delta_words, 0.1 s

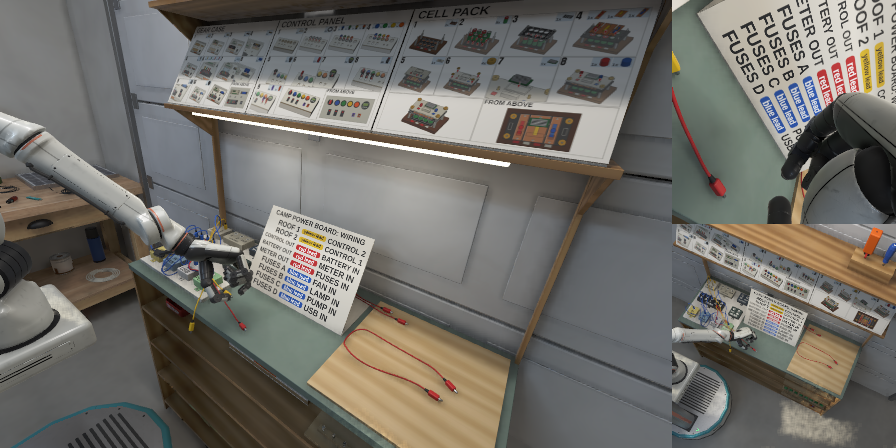R -248 556 698, 45 79 -42, 69 0 73, 9, tips 25 45 155, 25 89 157, 9 62 105, -14 57 94, -30 56 85. Base. Camera 662, 3 40 91, 100 -6 0

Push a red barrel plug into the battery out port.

R right 0 tipaway 0 open 1t500500500i500500500m500500500r500500500l500500500 B500508500
